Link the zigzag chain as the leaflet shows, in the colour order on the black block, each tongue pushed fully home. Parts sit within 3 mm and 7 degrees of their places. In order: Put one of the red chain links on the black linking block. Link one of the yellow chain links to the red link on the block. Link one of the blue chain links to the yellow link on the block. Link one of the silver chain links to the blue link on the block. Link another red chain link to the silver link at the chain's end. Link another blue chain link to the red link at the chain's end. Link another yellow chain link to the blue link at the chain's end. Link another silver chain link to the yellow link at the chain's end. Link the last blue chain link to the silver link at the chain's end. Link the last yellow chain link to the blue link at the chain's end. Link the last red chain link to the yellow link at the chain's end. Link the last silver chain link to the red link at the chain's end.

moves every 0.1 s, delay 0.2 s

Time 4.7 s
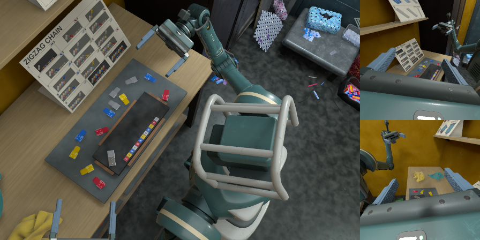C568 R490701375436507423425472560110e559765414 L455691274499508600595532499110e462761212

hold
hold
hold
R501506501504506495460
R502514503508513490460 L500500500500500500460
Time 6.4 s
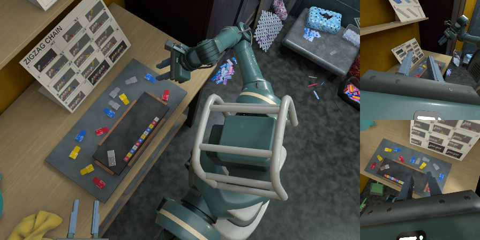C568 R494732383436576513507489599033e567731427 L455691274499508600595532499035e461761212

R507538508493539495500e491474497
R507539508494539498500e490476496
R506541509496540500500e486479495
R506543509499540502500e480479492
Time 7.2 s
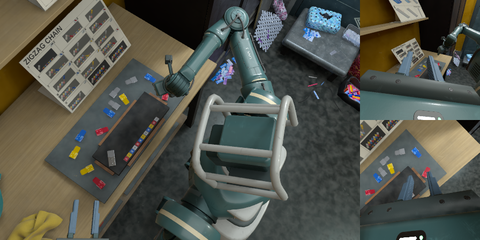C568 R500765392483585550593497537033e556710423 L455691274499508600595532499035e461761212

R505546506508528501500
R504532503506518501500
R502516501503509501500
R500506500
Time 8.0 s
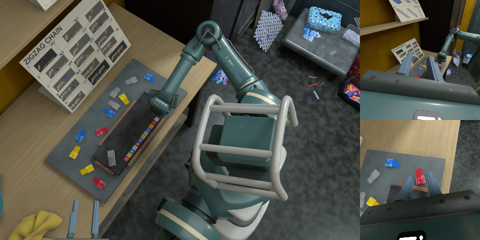C568 R503791396513576563598500480033e538720416 L455691274499508600595532499035e461761212

R498520511
R498524510
R499522506
R500516502
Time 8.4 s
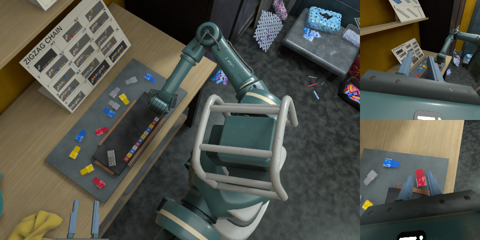C568 R502796398513577563598500480033e538722417 L455691274499508600595532499035e461761212

R500510501
R500505500
hold
hold
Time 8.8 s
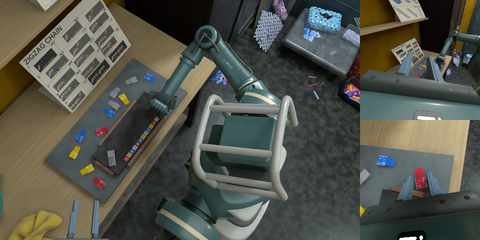C568 R502802399513577563598500480033e538726416 L455691274499508600595532499035e461761212

R500499500500500500497
hold
R500500500500500500497
hold
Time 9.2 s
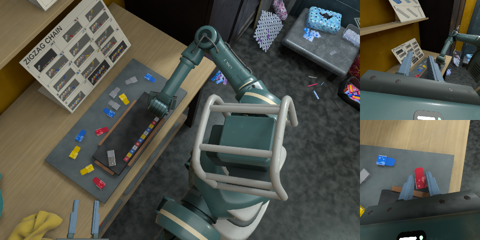C568 R502802399513577563598500480030e538726416 L455691274499508600595532499035e461761212

R500500500500500500497
R500500500
hold
hold
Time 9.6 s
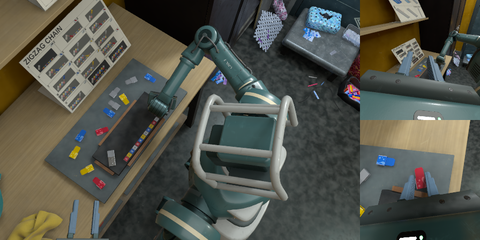C568 R502802399513577563598500480025e538726416 L455691274499508600595532499035e461761212

R500493500
R499486498500498500500
R493480489500489500500e496484497
R485479478500480500500
R478482466500471500500
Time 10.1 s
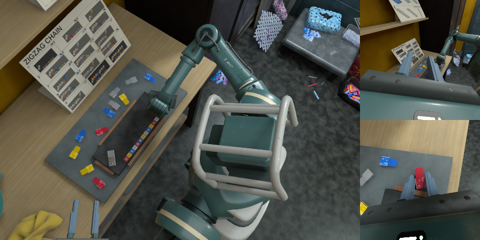C568 R501799399511577563598500483025e538725417 L455691274499508600595532499035e461761212

R474486460500465500500
R472489457500462500500
R471493456500462500500e482487484
R471495456500462500500e485488486
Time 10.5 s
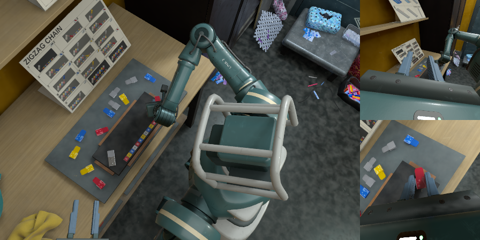C568 R492791384483577562596500527025e533718413 L455691274499508600595532499035e461761212

R471497456500463500500e487490487
R471498456500463500500e490492490
R471500456500462500500e493493493
R471501456500462501500e495494495
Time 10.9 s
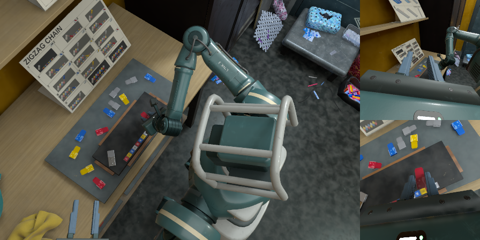C568 R481790365454577544569499573025e526714406 L455691274499508600595532499035e461761212

R471502457499462501500e496495494
R471504457499462500500e496497495
R473505459500463500500e495497494
R479506468500470500500e495500494
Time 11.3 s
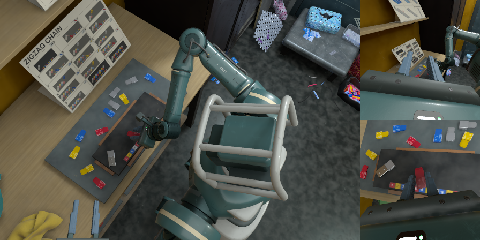C568 R470791346437577513520500598025e523711402 L455691274499508600595532499035e461761212

R485506478499479500500e497501497
R492504490499490500500e499501500
R497501497
hold
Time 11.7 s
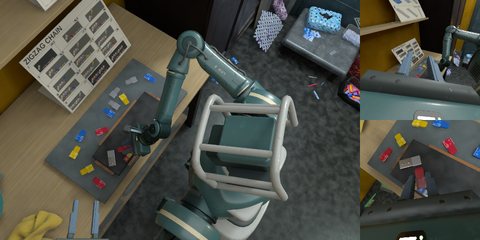C568 R463793335437577490484499599025e521710400 L455691274499508600595532499035e461761212

hold
R497508500
R494515499500499499500
R495515499
R497509500
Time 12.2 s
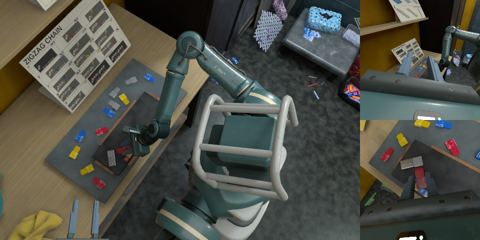C568 R461794334437577488481500598025e520712399 L455691274499508600595532499035e461761212

hold
hold
hold
R497501500e498498497
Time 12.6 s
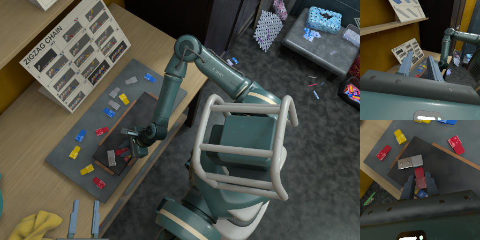C568 R460798333438577487480500598025e519715399 L455691274499508600595532499035e461761212

R495501499500501500500e497498496
R492501499e496499495
R490500499e496499495
R488500498e495500494
R488500498e496499495
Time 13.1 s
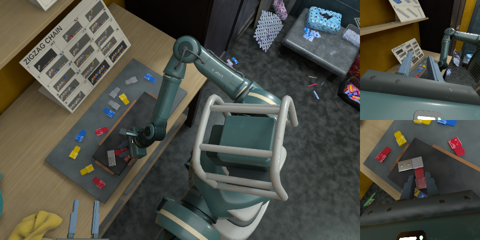C568 R458798333438577488481500598025e518714397 L455691274499508600595532499035e461761212

R489500498e496500495
R492500499e497499496
hold
R499500500
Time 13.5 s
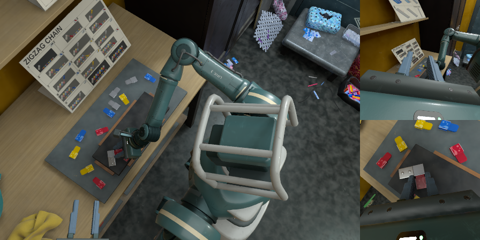C568 R453798332438577488481500598025e516714395 L455691274499508600595532499035e461761212

R499500500
hold
hold
hold
R498500500500500500510
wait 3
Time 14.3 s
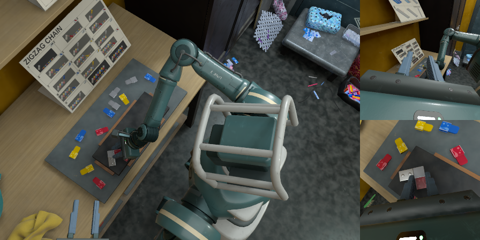C568 R452798332438577488481500598026e516714394 L455691274499508600595532499035e461761212

R500500499
R500494499
R499487498500499501500
R488482493499494502500
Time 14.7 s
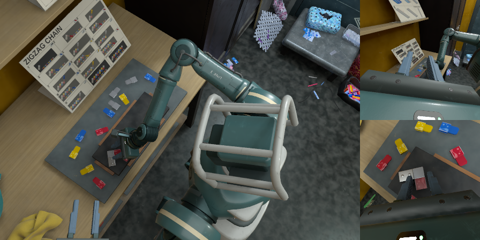C568 R452798332438577488481500598035e516714394 L455691274499508600595532499035e461761212

R474483485499489503500e495487488
R460490477499484505500e487493478
R454500472498481506500e482501471 L499500499
R462507477498483505500e483507473
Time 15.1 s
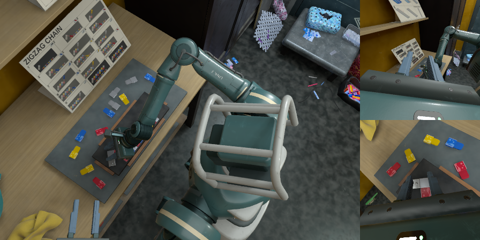C568 R445791327437575480470500595035e515710392 L455691274499508600595532499035e461761212

R475511485499488503500e487509479
R488508493e493507489
Re498503497
R499501500499500500500
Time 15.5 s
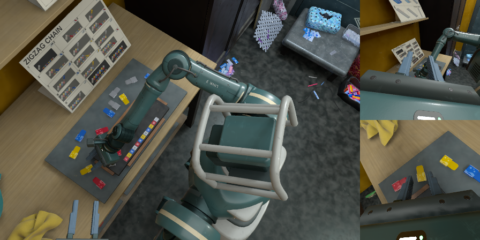C568 R431794319439571465451500587035e509711381 L455691274499508600595532499035e461761212

R500500500
hold
hold
hold
R496508498
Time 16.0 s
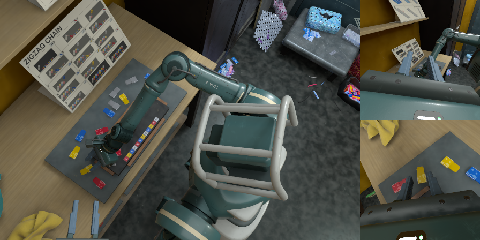C568 R431794318439571465450501587035e508712380 L455691274499508600595532499035e461761212

R492516496e495521497
R492519496e496528500
R495516498501500500497e499525503
R498511500e500518503
